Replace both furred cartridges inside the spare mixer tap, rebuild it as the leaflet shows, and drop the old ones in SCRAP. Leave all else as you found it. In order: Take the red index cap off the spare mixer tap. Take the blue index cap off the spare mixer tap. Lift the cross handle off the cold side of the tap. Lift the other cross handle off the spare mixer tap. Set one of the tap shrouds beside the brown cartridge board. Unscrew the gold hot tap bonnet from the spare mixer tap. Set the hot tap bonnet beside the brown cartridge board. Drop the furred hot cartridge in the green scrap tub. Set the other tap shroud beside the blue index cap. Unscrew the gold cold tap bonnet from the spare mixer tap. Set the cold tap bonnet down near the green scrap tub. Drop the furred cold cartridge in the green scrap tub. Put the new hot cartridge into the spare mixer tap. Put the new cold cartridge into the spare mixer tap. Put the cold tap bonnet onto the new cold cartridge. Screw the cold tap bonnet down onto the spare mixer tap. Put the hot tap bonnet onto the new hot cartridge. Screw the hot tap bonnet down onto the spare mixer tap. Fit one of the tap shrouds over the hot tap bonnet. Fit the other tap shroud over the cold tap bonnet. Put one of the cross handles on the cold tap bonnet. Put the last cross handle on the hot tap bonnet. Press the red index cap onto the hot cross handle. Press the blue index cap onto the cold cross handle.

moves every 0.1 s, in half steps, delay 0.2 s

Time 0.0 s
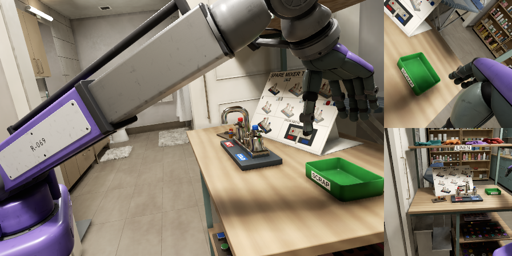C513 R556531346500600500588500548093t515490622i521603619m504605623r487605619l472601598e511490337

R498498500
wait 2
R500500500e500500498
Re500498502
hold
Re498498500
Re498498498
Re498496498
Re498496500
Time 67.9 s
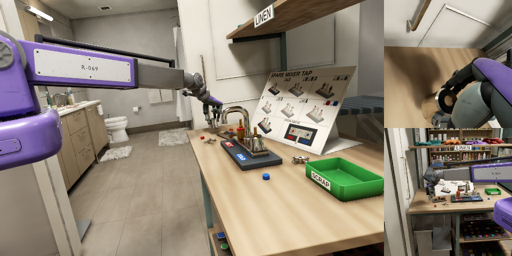C513 R518565532500600500570500571037t515519622i523571623m506571623r492528565l484531557e485510491

R493526511502488500500t501511498i499494499m500495499r500500499
R500512500t499500500i500499500m500499500r499500500
Rt500499500i500501500m500501500r499500500
Rr500500499
Rt501500500i500501500m500501500r500500499
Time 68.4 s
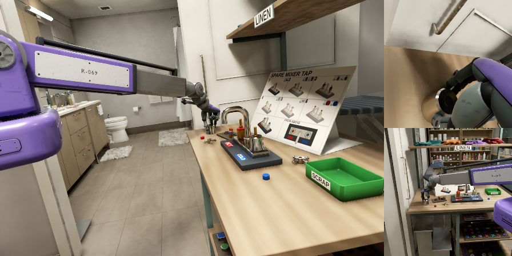C513 R516572538501600500563500578039t515517622i523571623m506571623r492528565l484531557e485516494

Rt500499500i500501500m500501500
Rt500496500i500506500m500506500r500500501l500500501
Rt500493500i500510500m500510500r500500504l499500502
Rt500493500i500511500m500511500r499502509l499500508
Rt500496500l500499508
Rt499500500r499502508l500501509
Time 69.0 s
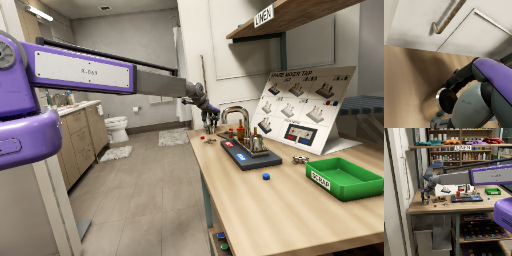C513 R516572537501600500563500578050t515513622i524578623m506578623r492528567l483531557e486516494

Rr500501503l500501503
Rr500501503l500501503
Rl500501502
R500494498l500501504
R500490498
R501476494
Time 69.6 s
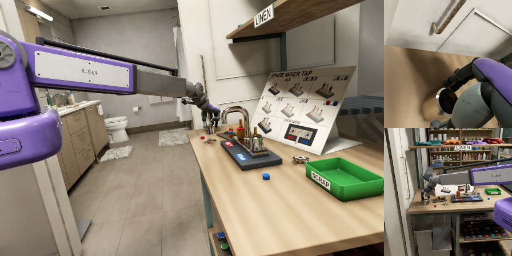C513 R516572537501600500563500578059t514510622i524585623m506585623r491531578l482532569e486516494

R502456486
R509442464t501503500m500497500
R521442435t501505500i500498500m500495500l500500501
R532450409
R538456396
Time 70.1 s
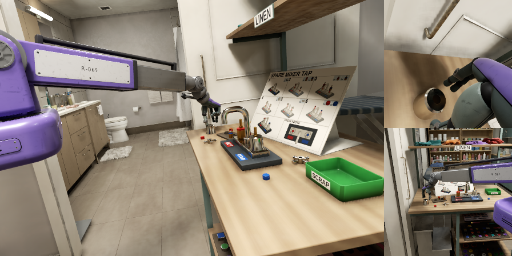C513 R517563533501600500563500578057t515512622i524585623m506583623r491531578l482532570e486510492

R538462392t500501500i500498500
R538466390
R538468390t500496500
R540470390i500499500
R540474390i500499500
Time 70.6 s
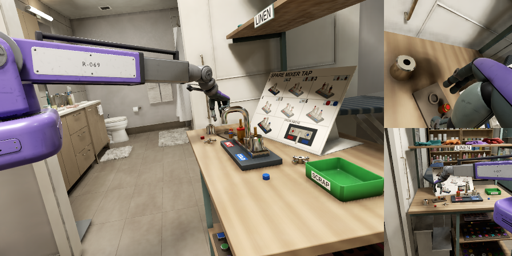C513 R526554508501600500563499578051t515515622i524582623m506580623r491531579l482532570e492501470

R539474388
R539474388
R538476390t500507499i500501500m500498499r500500499
R536482396t500502500i500503500m501500500
R531488413t500502500i500499500m500501500
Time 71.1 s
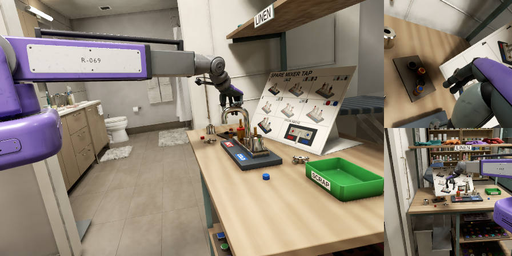C513 R537547479501600500563499578053t515513622i524581623m506580623r491531579l482532570e500495442

R522492437t500505500i500499500m500498500l501500500
R510496468t501513498i500495500m500493499r500499496l501499497
Rt501519496i499492500m500490498l501499496
Rt499495500i500502499m500503500r500500501l500501502
Rt499491502i500502500m500506501r500501502
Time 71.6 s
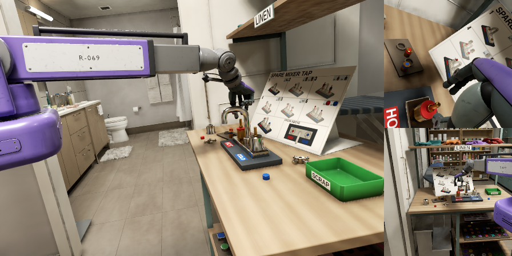C513 R541546466500600500563500578035t516526621i523578623m506573622r491531576l483531567e504494431

Rt499490502i501501500m500505501l500501502
R500502498t500494500i501500500m500503500l500500501
R498520498t500497500m500502500l500500501
R498542498
R498556498i500501500
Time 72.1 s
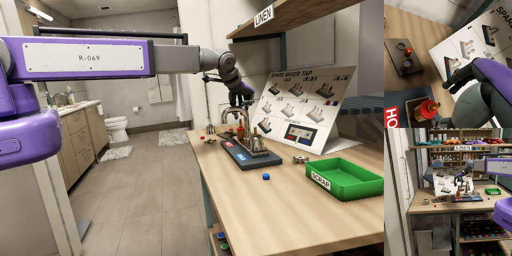C513 R541547466501600500563500578048t515516622i524579623m506580623r491532579l482532570e504495431

R500558498t500501500i500498500m500499500
R498548498i499499500m500499500
R498536498500506500500t501508499i499496500m500497500r500499498l500500499
R498518498500540502500t500501500i500499500m500499500r500499499l500500501
R500506498500578502500t500505499i500497500m500497500l501500500
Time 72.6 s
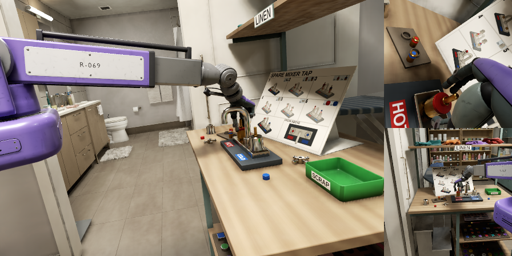C513 R541560466500600500564500577046t515517622i523578623m506579623r491532578l482532570e503505432

R498498498500602500500t500497500i500501500m500500501l500500501
R498496500500606498500
R500496500500608498500m500501500
R502496500498608498500
R502496498498608498500
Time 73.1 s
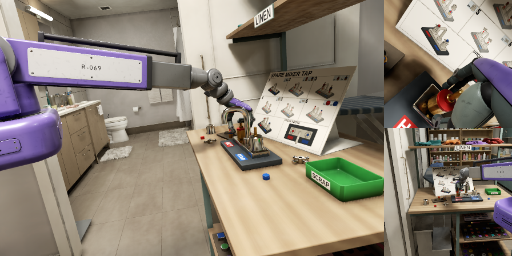C513 R541561466499600501598501520045t515518622i523577623m506578623r491531578l482532570e495506441

R500496498498608498500t500501500i500498500m500498500
R500496498498610498500t500505500i500495500m500495500
R500496500498610498500m500495500
R502496500498610500500i500495500m500495500
R500496498498608500500t500503500i500495500m500495500
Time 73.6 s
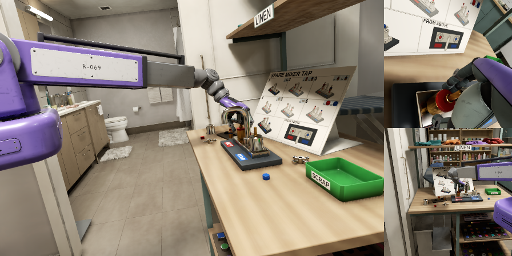C513 R541561466500600501570501428038t515521622i523574623m506574623r491531578l482532570e499507467

R500498498498608502500t500503500i500495500m500495500
R500498498498602502500t500503500i500494500m500495500
R500496498498568502500t500504500i500499500m500495500
R500496498498530502500t500504499i500497499m500497499
Rt501515496i499492498m500491496r500499497l501500498
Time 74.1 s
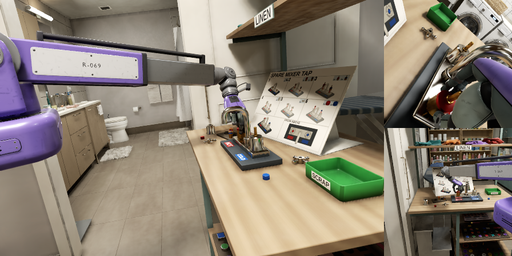C513 R541561466501600500500500400031t515523622i524569623m506569623r491531578l482532570e515507478

Rt502525491i498486497m499486494r500499496l502499496
Rt503527490i498485497m499485494r500499496
Ri498484496m499484494r500499496l502500496
Rr500499496l502500496
R498496498500492500500r500499496l501500496
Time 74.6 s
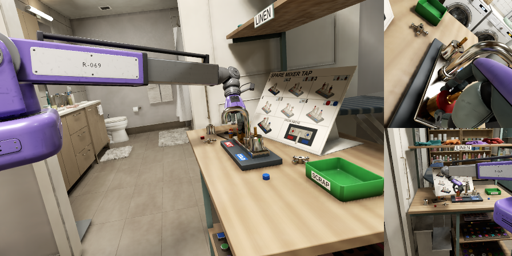C513 R541561466500600500493499400026t515526621i524567623m506567623r492530574l483531566e519507479

R498496498500478500500r500499496l501499496
R498496498502468500500t503527489m500486494r500499496l500499496
R500496498502462500500r500499496
R500496498500460500500t499527490r500499496l500500498
R500496500500460498500
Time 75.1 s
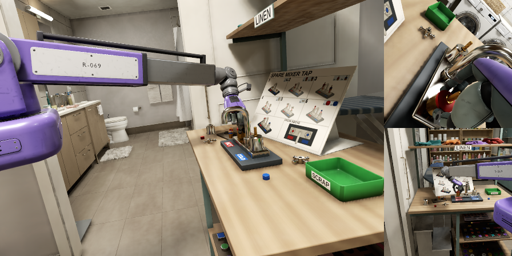C513 R541561466500600500511500401026t519526621i524567623m505566622r492528569l483530559e515507477

R500496500500460498500t496527490m500487495r500500497l501501499
R500496500500460500500
R498496498500460500500t493526490r500500497l500501499
R498496498502458500500
R498496498502458500500t490524490m501486495r500501498
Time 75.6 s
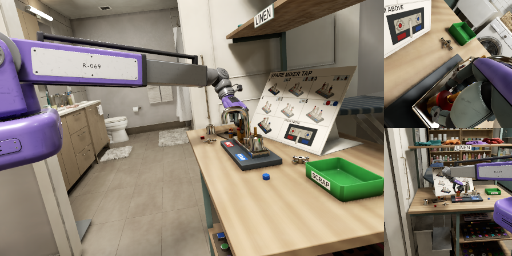C513 R541561466500600499543500410024t523527621i524567623m504566622r492528566l484531557e507507474

R498496498502458500500
R498496498500456498500t488524490r500501498
R497496496500456498500
R497496496500466500500t488525489
R495496495502482500500
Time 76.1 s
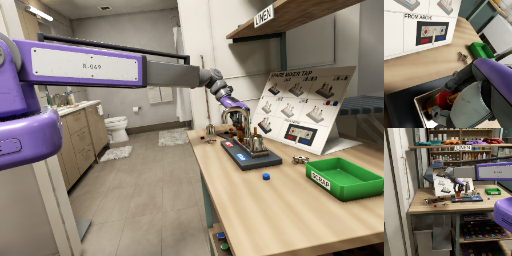C513 R541561466500600499569499427025t520527622i524566623m505567623r492529564l483531556e501507469

R495496495502494500500t495525490i497487497m501484493
R495496493
hold
R495496493500494502500
R495496493500458502500
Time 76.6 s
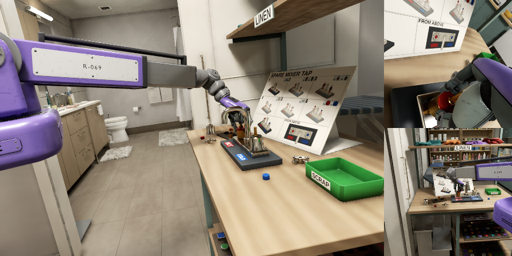C513 R541561467501600500577499436025t513526621i525565623m507569623r492529564l483531556e498507466

R495496493500420502500
R495496491502394502500t500525490
R495496491502388500500
R497496490502388500500
R499496490502390500500
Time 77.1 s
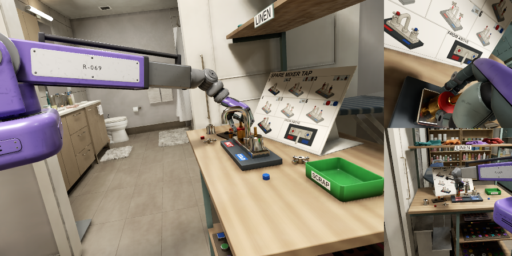C513 R541561467500600500600500495025t513527621i525565623m507569623r492529564l483531556e493506450

R499496490502392500500
R501496492502392500500
R503496492500390502500t501525490
R503496492500388502500
R503496494502386502500
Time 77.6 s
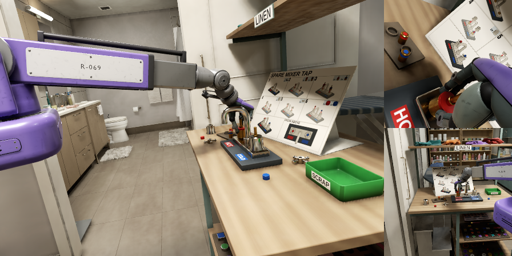C513 R540561467500600499565501576025t514526621i525565623m507569623r492529564l483531556e503506433

R503496495502386502500
R505496495502384502500
R505496495500384502500t501526490
R506496497500384502500
R506496499498386502500
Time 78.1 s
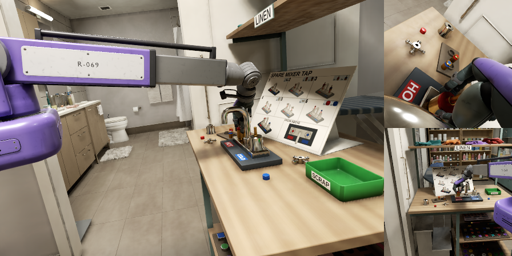C513 R540561466501600500475500597026t515526622i525565623m507569623r492529564l483531556e527506431

R504496499498386502500
R504496499498386502500t501523492i498489497m499486495
R504496501498384502500t500510497i499496499m499494498
R502496502498386502500t499500500i500501500m500501500r500500501
R500496502498420502500t499499500r500500501
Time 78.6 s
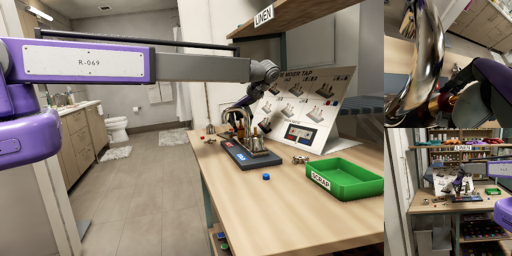C513 R541561465501600500410501544026t516526622i525565623m507568623r492529564l483531556e543507444

R500496502498462502500i499500500m501501500r500500499
Rt499500500i499500500m500501500r500500499
Rt499498500i500501500m500502500
Rt499495500i500506500m500506500r500500503l500500502
Rt499492500i499511499m500509500r499501507l500499505
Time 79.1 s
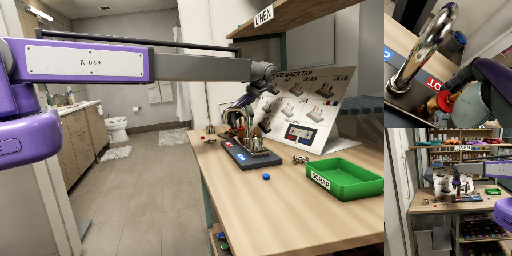C513 R541561466500600500400500500032t516523622i525569623m507571623r493529564l483531557e547507458

Rt500494500m499506500r499501506l500500509
R497498496500504500500t500497500i499505500m499502500l500500505
R497498496500540500500i499500500r500501503l500502508
R499498496500582500500i500499500r500501503
R500498498502610500500i500499500r500501503l500501506
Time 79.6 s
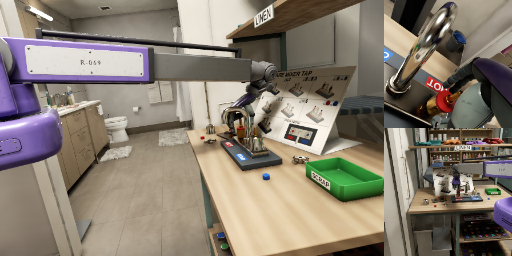C513 R541561466500600500400500503047t515517622i524579623m506578623r492530572l483531563e547507458

R500496498502618500500r499501503l500501502
R498496498502620500500l500501502
R497496496502620500500r500500502l500501502
R497498496502622500500r500500501
R498498498502620498500
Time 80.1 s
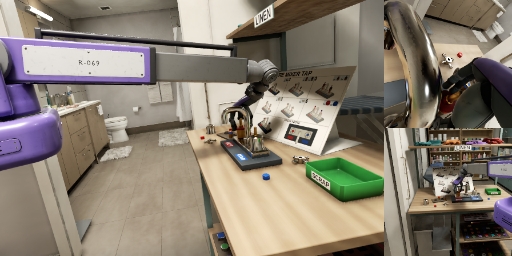C513 R541561466500600499441500581047t515516622i524578623m506578623r491532577l482532569e539506439

R498498498500620498500
R498498498500620498500
R498498498502620498500
R498496498501620496500
R498496500501616496500
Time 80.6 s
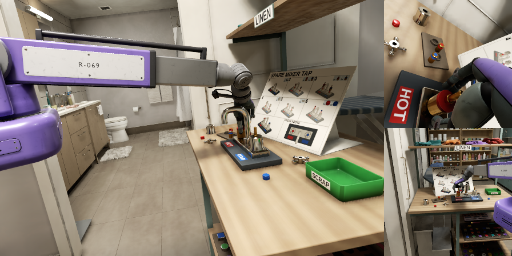C513 R541561466499600499537501593047t515516622i524578623m506578623r491532578l482533570e515506429

R498496500499612496500
R498498500500610498500
R500498500500612498500
R500498500500616498500
R500496500498618498500
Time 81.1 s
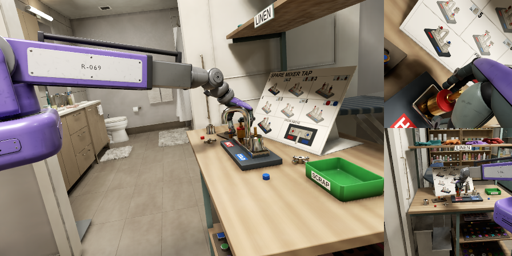C513 R541561466498600501599501515047t515516622i524578623m506578623r491532578l482533570e494506444

R500496500498618498500
R502496500496620499500
R502498498496620499500t500503500i500496500m500496500
R502498498498620500500t500504500i500495500m500495500
R500498498498620500500t500504500i500495500m500495500
